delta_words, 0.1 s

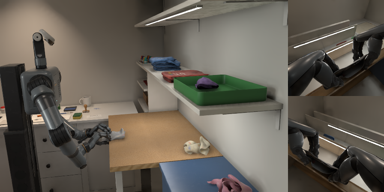R -255 625 1577, 82 31 48, 27 -95 15, 16, tips 17 19 126, 24 51 125, 6 52 126, -13 47 120. L -268 624 1671, 91 31 -28, -30 95 10, 16, tips 17 -18 125, 24 -50 125, 6 -51 126, -13 -49 122. Base. Camera 1463, -1 22 98, 100 4 0

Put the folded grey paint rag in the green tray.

R left 10 up 20 near 5 tipnear 1 close 16t504547483i498479490m500487493r500498499 L left 11 up 20 away 3 tipaway 1 tipleft 1 close 15t504454484i498520490m500512493r501505498 B500500500
